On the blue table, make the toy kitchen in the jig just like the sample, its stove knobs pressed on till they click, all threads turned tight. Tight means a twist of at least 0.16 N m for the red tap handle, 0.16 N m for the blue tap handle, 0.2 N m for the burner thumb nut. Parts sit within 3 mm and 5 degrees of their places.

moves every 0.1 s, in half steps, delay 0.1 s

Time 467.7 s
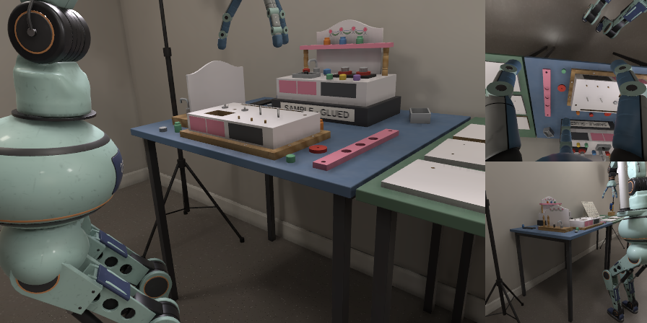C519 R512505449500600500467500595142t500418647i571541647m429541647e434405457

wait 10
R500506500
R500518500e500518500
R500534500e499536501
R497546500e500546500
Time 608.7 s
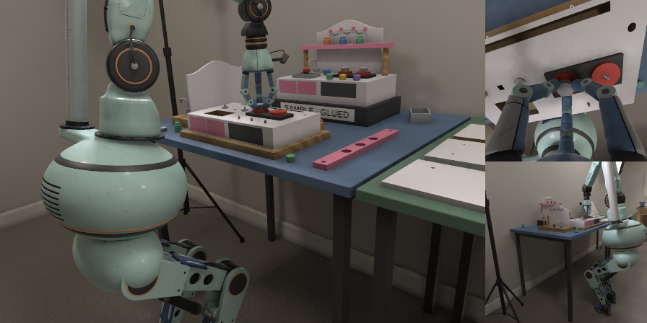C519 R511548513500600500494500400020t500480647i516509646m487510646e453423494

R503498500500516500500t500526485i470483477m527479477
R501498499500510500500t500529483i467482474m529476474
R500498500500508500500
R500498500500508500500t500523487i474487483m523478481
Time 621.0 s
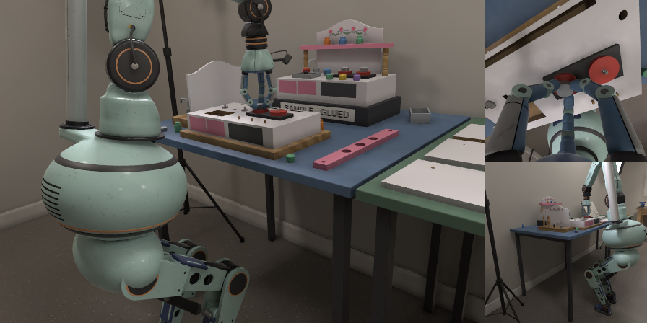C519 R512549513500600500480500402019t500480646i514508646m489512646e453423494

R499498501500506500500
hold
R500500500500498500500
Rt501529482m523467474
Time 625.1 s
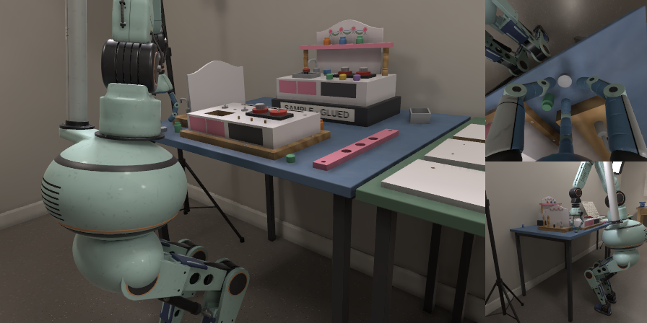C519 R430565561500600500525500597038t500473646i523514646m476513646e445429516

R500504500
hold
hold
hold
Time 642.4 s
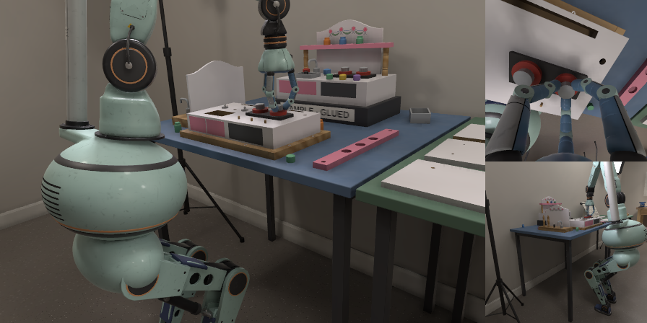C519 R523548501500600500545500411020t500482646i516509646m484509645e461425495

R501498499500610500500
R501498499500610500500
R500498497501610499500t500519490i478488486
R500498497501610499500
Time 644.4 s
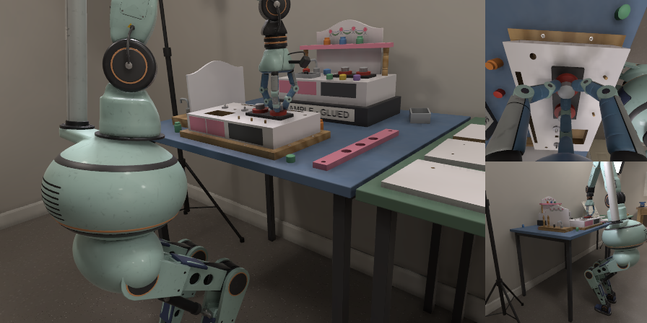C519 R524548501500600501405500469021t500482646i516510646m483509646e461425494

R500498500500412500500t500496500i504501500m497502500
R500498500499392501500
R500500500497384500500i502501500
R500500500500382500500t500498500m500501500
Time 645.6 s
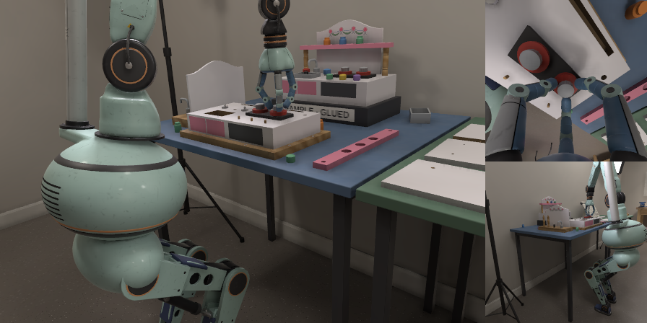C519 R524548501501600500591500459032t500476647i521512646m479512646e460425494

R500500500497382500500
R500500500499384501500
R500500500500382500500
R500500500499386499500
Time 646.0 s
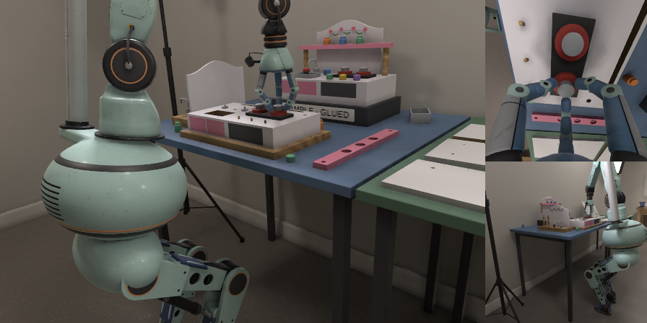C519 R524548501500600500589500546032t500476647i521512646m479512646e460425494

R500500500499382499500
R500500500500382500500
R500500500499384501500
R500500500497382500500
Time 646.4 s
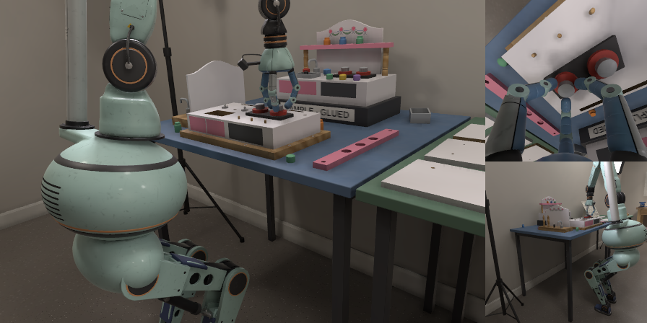C519 R524548501500600501522499598032t500476647i521512646m479512646e460425494

R500500500499386499500
R500500500500386500500
R500500500500382500500
R500500500499386499500
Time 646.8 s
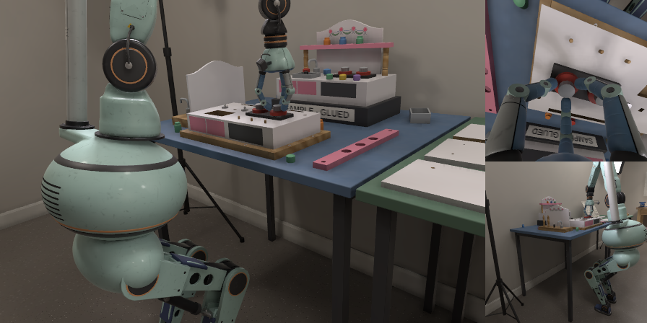C519 R524548501500600500438500578032t500476647i521512646m479512646e460425494

R500500500499406499500
R500500500500432500500
R500500500500460500500
hold
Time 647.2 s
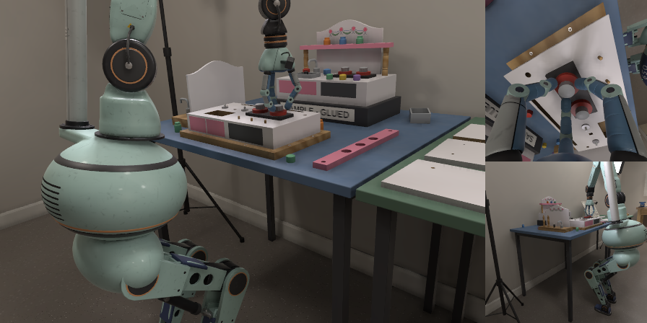C519 R524548501500600500402500519032t500476647i521512646m479512646e460425494

hold
hold
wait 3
R500502500
hold
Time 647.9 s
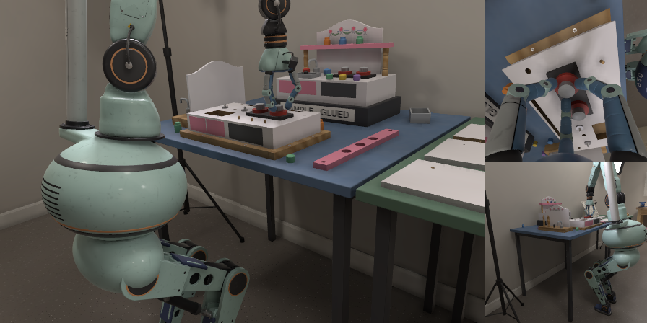C519 R524548501500600500401500513032t500476647i521512646m479512646e460425494

hold
hold
R500500500500506500500t500505500i496498500m504498500
R500500500500514500500
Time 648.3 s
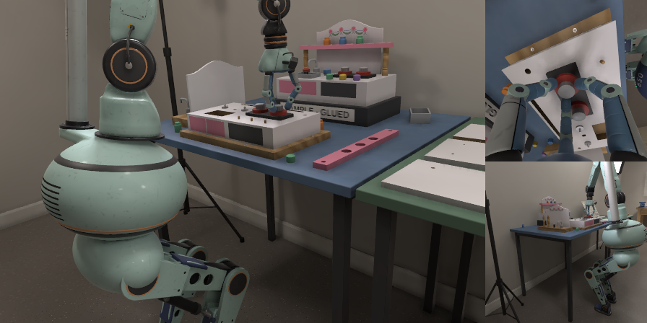C519 R524548501500600500401500514032t500476647i521512646m479512646e460425495

R500500500500530500500t500505500i496498500
R500500500500550500500t500505500i496498500m504498500
R500500500500576500500t500501500i501500500m504498500
R500500500501598501500t500506497i491495496m508495496
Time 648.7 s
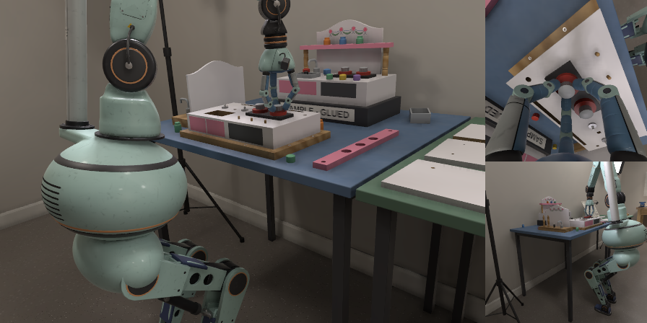C519 R524548501501600500410501543024t500481647i518510647m482511647e460425495

R500500500501608501500t500513493i482490490m516490491
R500500500500610500500t500519489i475487484m522486485
R500498500500608500500t500518490i476488485
R500498500501608499500
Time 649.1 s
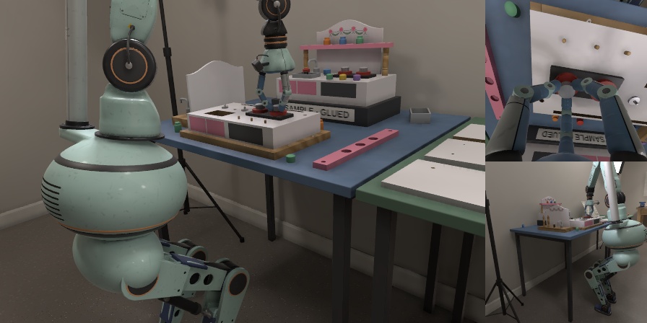C519 R524548501500600500468500595020t500483646i516509646m485510646e461425495

R500498500501608499500t500517491m520487487
R500498500501610501500
R501498501501610501500
R501498501500610500500
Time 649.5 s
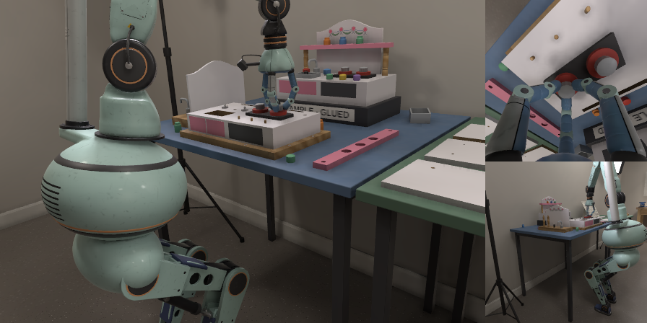C519 R523548501500600500549500587020t500483646i516509646m485510646e460425495

R503498500501608499500
R503498500503608500500
R503498500501610501500
R503498500500610500500
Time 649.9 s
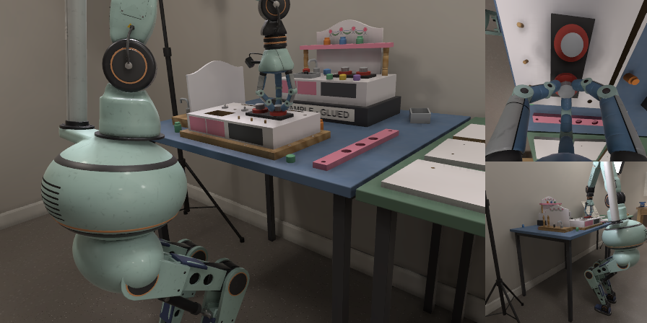C519 R523549501500600500597500523020t500482646i516509646m485509646e461425495

R501498499500608500500
R501498499501610499500
R501498499501608499500
R501498499500608500500
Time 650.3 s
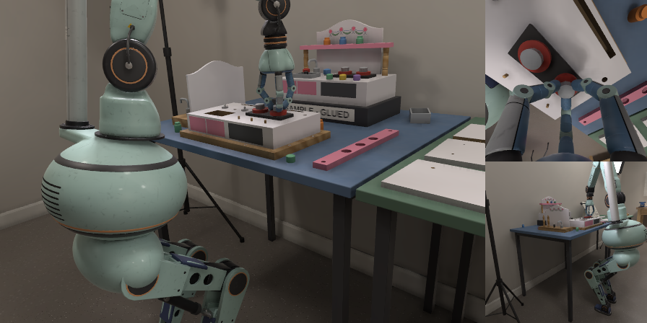C519 R523549501500600500583500445020t500482646i516509646m484509646e461425495

R501498499500610500500
R501498499500608500500
R501498499501608499500
R501498499501608499500
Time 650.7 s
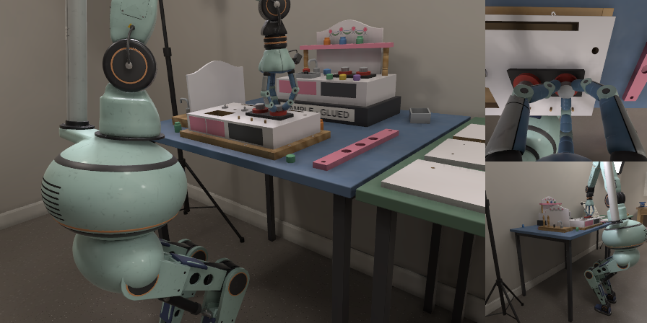C519 R524549501500600500516500401020t500482646i516509646m484509646e461425495

R501498499501610501500
R501498499501608501500i478488487m521487487
R501498499500610500500
R500498500500606500500
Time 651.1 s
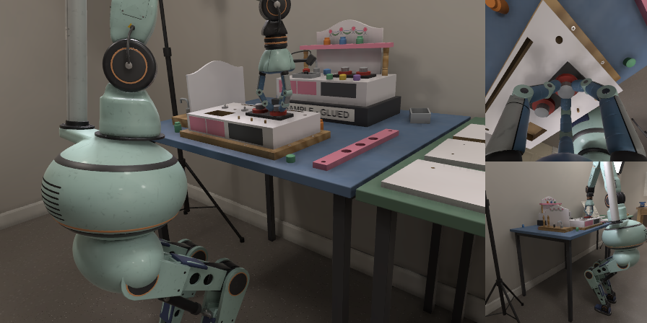C519 R524549501500600500438500421020t500482646i515509646m484509646e461425495

R500498500500592500500
R500498500500570500500
R500498500500538500500
R500498500500512500500t500515493i482489489m518489489
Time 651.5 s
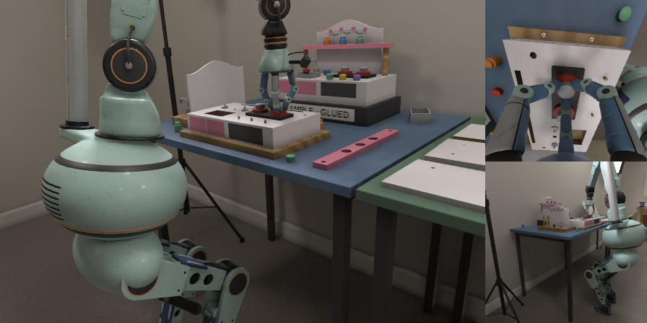C519 R524549501500600500404500471020t500482646i515509646m484509646e461425495

Rt500512495i485491492m515491492
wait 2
Ri485491491m515491491
R501498499500498500500t500506497i492495496m508495496
R501498499500492500500t500499500i499500500m501500500
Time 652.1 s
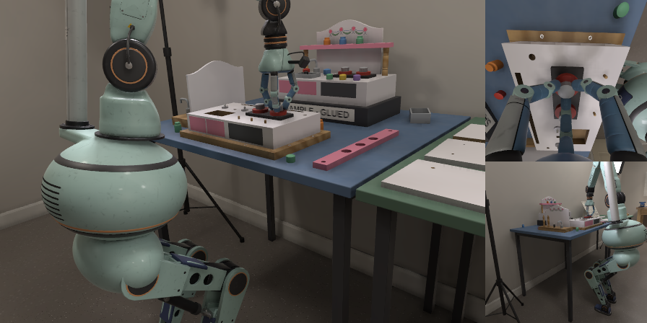C519 R524549501500600500404500473020t500482646i516509646m484509646e461425495

R500498500500474500500t500498500i502501500m498501500
R500500500500448500500t500496500i504502500m497502500
R500500500499422499500
R500500500499400499500
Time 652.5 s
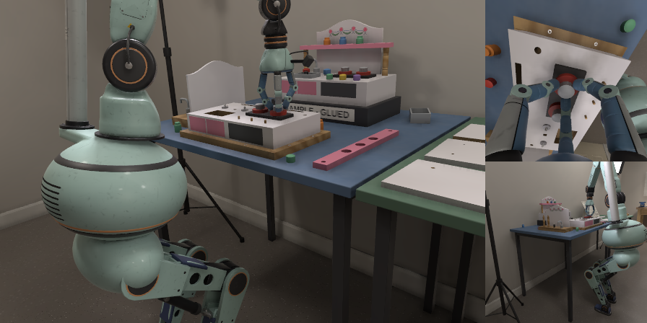C519 R524548501500600500415500447027t500479646i518511646m481511646e461425495

R500500500500388500500t500499500
R500500500500384500500t500499500i501500500
R500500500500384500500t500498500m499501500
R499500499499386499500i501500500
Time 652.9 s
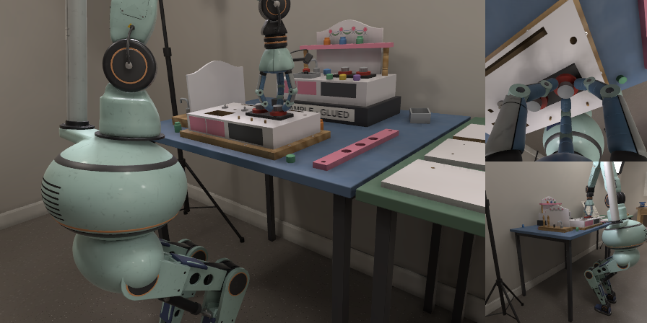C519 R524548501501600500483500401030t500477646i520512646m480511646e461425495

R500500500499382499500
R500500500499382501500i501501500
R500500500499384501500
R500500500500386500500
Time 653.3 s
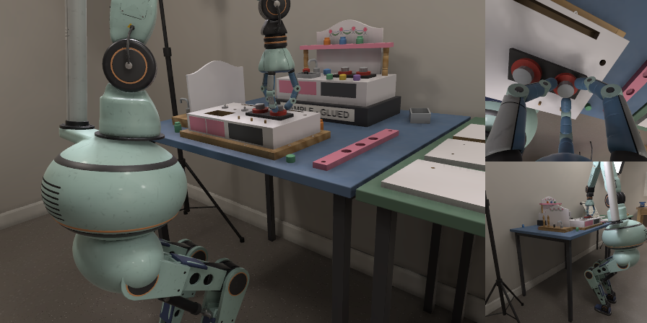C519 R524548501500600500566500425033t500475646i521512646m479512646e461425495

R500500500500384500500
R500500500499384499500
R500500500499382499500
R500500500500382500500
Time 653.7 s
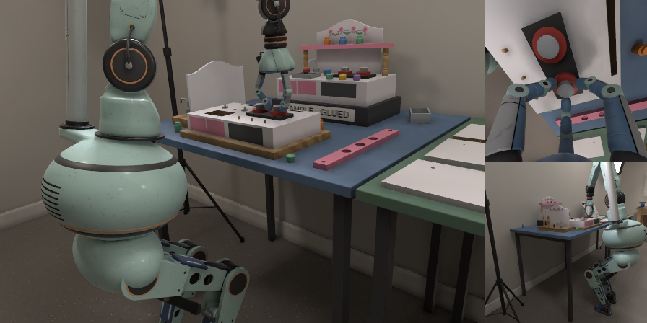C519 R524548501501600500600499504033t500475646i521512646m479512646e460425494

R500500500500384500500
R500500500499382499500
R500500500497386500500
R500500500497386500500
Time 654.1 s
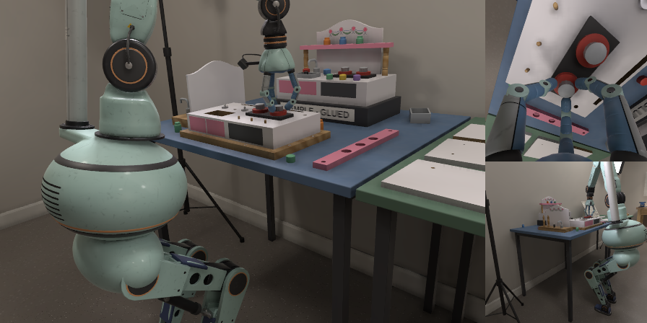C519 R524548501501600500560499580033t500475646i521513646m479512646e460425494

R500500500500384500500
R500500500500384500500
R500500500499386499500
R500500500499384499500
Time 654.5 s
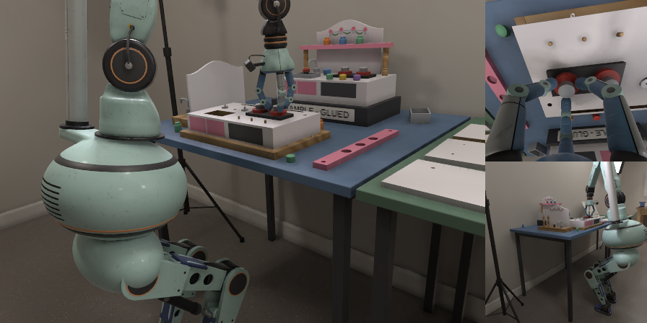C519 R524548501500600501477500597033t500475646i521513646m479512646e460425494

R500500500497382500500
R500500500497382500500
R500500500500396500500
R500500500500416500500
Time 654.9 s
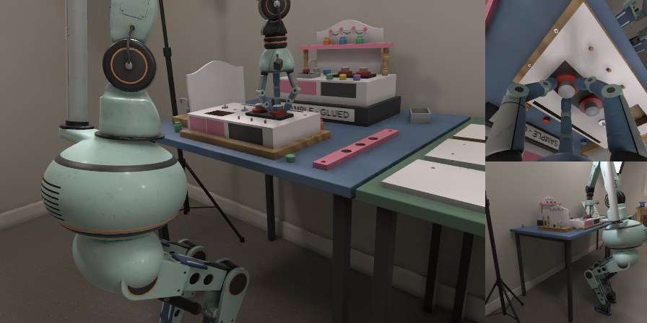C519 R524548501500600500410500544033t500475646i521513646m479512646e460425495

R500500500500444500500
R500500500500476500500
hold
hold
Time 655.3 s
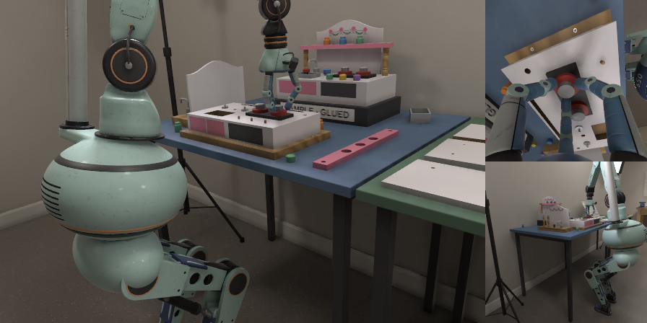C519 R524548501500600500401500512033t500475646i521513646m479512646e461425495

R500500500500506500500t500504500i496498500m504498500
R500500500500514500500
R500500500500532500500t500504500i496497500m504498500
R500500500500550500500t500504500i496497500m504498500
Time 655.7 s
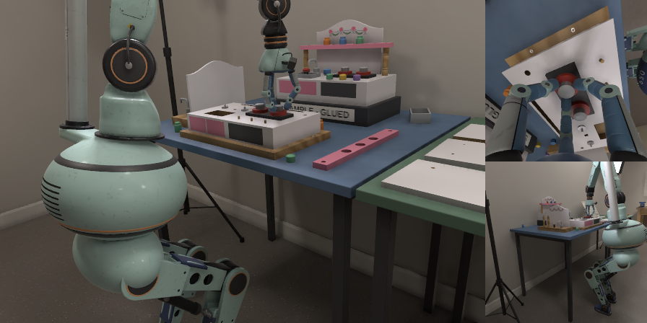C519 R524548501500600500402500520026t500479646i518511647m482511647e461425495

R500500500500576500500t500504500i496497500m500499500
R500500500500598500500t500500501i499500500m501499500
R500500500500608500500t500506497i490496495m510493495
R500500500503612500500t500514493i481491489m519488489
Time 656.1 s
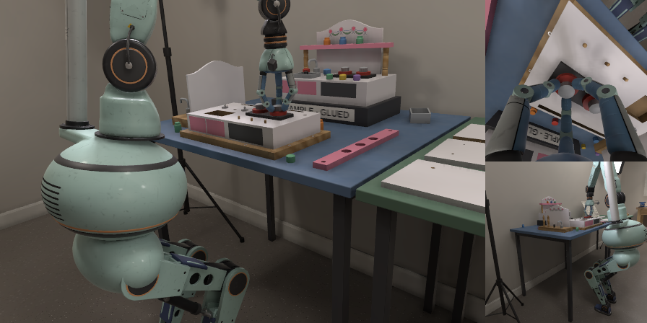C519 R524548501500600500432500574024t500481647i518509647m482511647e460425495

R501500501503608500500t500519490i476487484m524485484
R500500500500610500500t500517491m523486485
R500498500500608500500m522486486
R500498500501610501500
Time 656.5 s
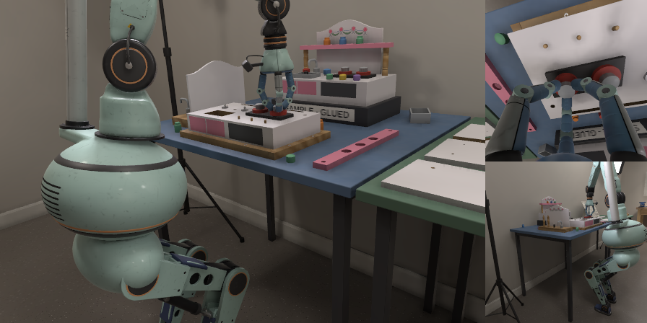C519 R523549501501600500509500600020t500482646i517508646m485510646e460425495

R501498499501608501500i476489486
R501498499500610500500
R500498500500612500500
R500498500503610500500
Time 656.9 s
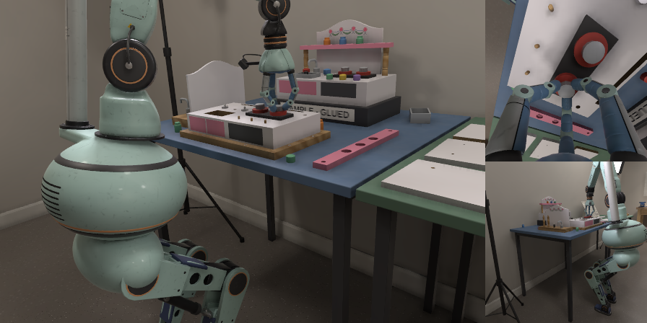C519 R523549501500600500580500561020t500482646i517508646m485510646e461425495

R501498499503608500500
R501498499500610500500
R503498500500610500500
R501498499500610500500m520485486
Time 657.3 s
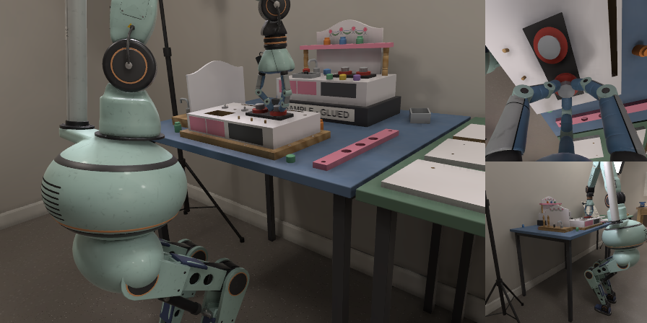C519 R523549501500600500598500482020t500482646i517508646m485510646e461425495

R501498499500608500500
R500498500501608499500
R500498500501610499500
R501498499500608500500
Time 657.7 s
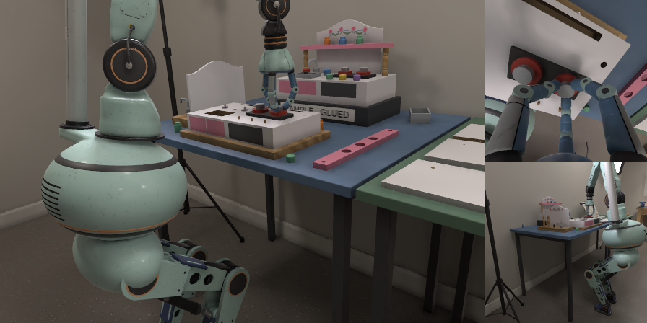C519 R524549501501600500553500415020t500482646i516508646m484509646e461425495

R501498499501608501500
R500498500500608500500
R500498500500608500500
R500498500501610499500
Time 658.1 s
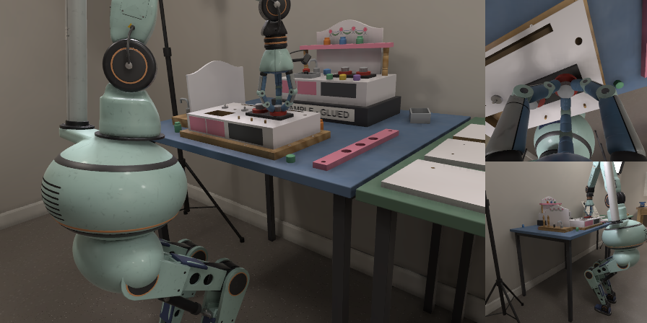C519 R524549501500600500475500403020t500482646i516508646m484509646e461425495

R500498500501610499500
R500498500500606500500
R500498500501590501500
R500498500501570501500t500518491i478488487m522487486
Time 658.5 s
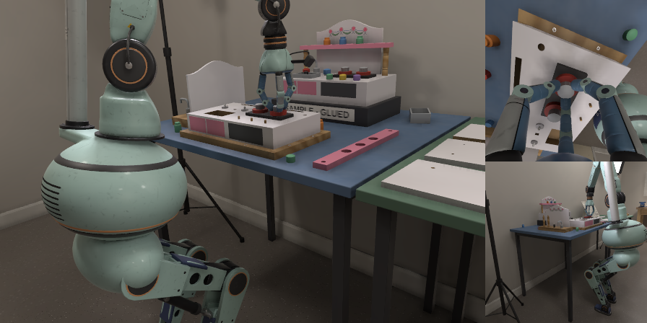C519 R524549501501600500413501451020t500482646i516508646m484509646e461425495

R500498500500540500500
hold
R500498500500502500500
hold
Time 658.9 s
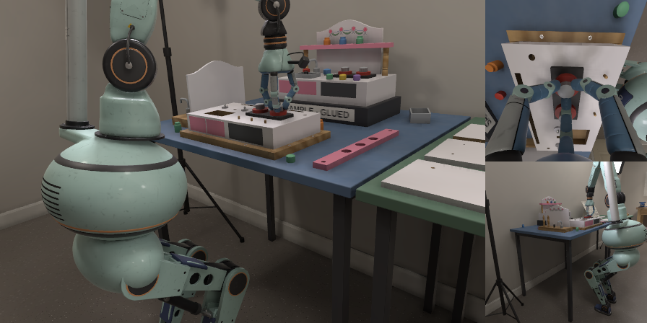C519 R523549501500600500403501474020t500482646i516508646m484509646e461425495

hold
R500498500500494500500t500513493i482491490m517489490
R501498499500484500500t500505498i494497497m506496497
R501498499500460500500t500499500i501500500m499501500
R500498500499436499500t500497500i503501500m498502500
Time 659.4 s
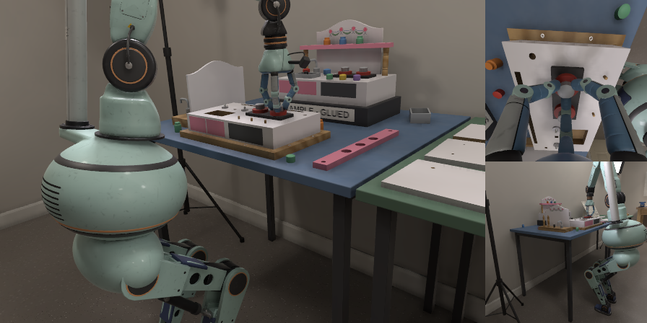C519 R524549501500600500405500469021t500482646i516508646m483509646e461425495

R500498500499414499500t500496500i504501500m498502500
R500500500500400500500
R500500500500392500500
R500500500499392499500t500499500i502502500m499501500
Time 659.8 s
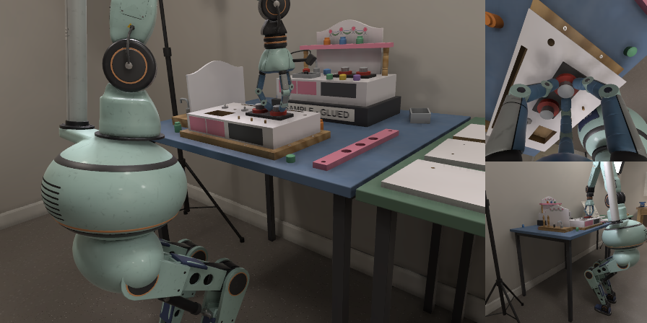C519 R524548501501600500440501420028t500478646i520510646m481511646e461425494

R500500500499392499500t500499500m499501500
R500500500499394501500t500499500i501502500m499501500
R500500500499394501500m499500500
R500500500500392500500t500499500m499500500
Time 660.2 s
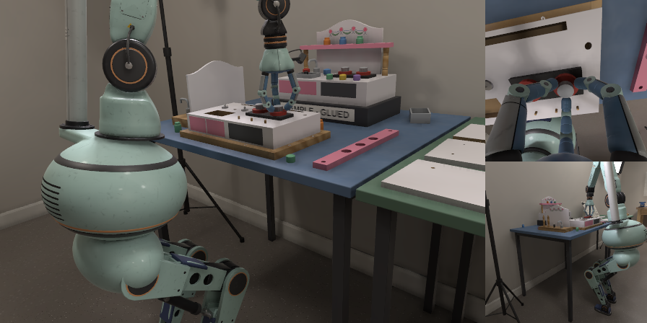C519 R524548501500600500518500402031t500476646i521511646m480512647e461425495

R500500500500392500500
R500500500500392500500
R500500500499392499500
R500500500499390499500
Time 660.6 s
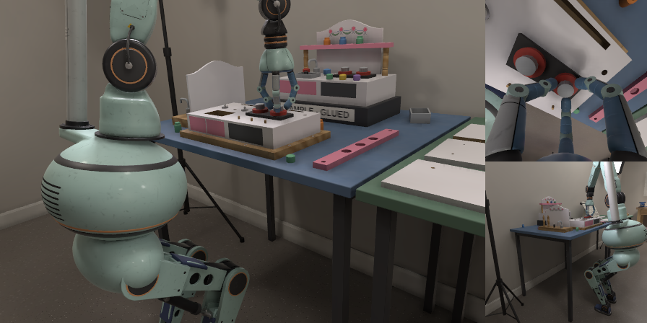C519 R524548501500600500583500445033t500476646i521512646m479512647e461425495

R500500500500390500500
R500500500500392500500
R500500500499394499500
R500500500497392500500
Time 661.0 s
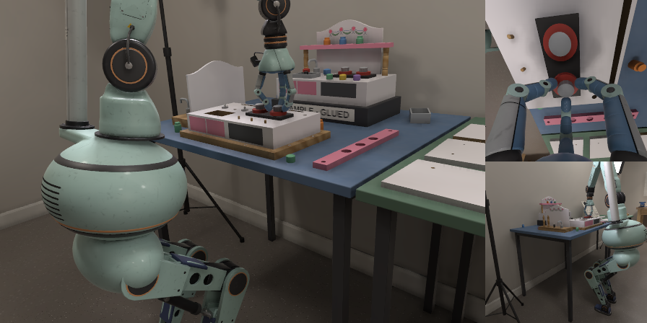C519 R524548501501600501597499524033t500476646i521512646m479512647e460425494

R500500500499392501500
R500500500500390500500
R500500500499392499500
R500500500499392499500
